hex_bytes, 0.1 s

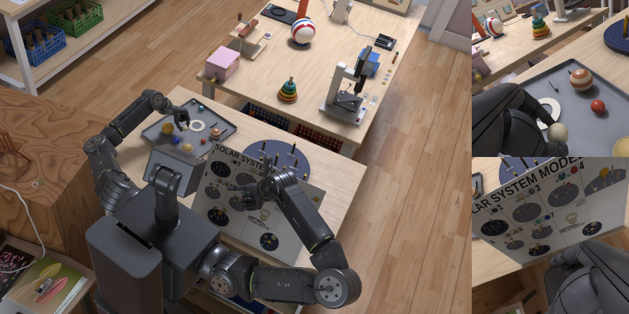R 115 1112 861, -85 47 24, 53 80 29, 81, tips 13 -10 103, 18 89 104, 3 90 105, -11 90 102, -24 88 86. L -79 1385 1400, 27 93 -26, -69 0 -73, 11, tips 13 -23 105, 13 -56 106, 6 -37 56, -8 -35 50, -18 -35 45. Base. Camera 1444, 7 74 67, 100 -10 0

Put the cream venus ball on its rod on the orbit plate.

8008008008008008000008008008008008008008008008008008008008008008009087B98887F07FE825FFF800800800800800800800800800800800800800800800800800800
